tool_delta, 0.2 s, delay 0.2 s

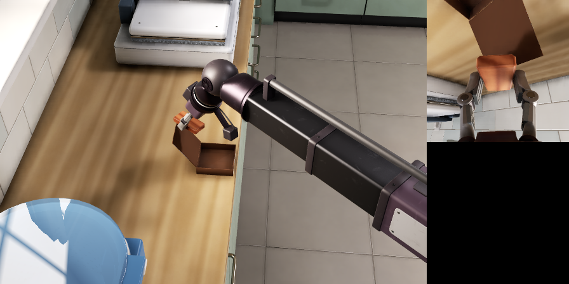R -68 926 1005, -36 88 32, -67 0 -74, 33. Camera 1057, -1 70 71, 100 2 0

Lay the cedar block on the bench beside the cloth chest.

R479518512518500530492
